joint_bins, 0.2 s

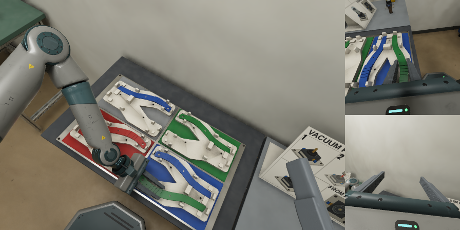R joints 69 60 8 138 -94 86 52, 457 -305 569, 87 50 -7, 47 -85 -24, 128. L joints 97 17 -133 132 -5 -27 -89, 388 -111 19, 4 -78 -63, -100 -5 0, 30. Torso joints 722. Base. Camera 290 -113 803, 46 14 -88, 49 -86 13

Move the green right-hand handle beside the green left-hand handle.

128 128 128 128 128 128 128 255 127 129 128 128 127 128 128 0 128 128 128 128
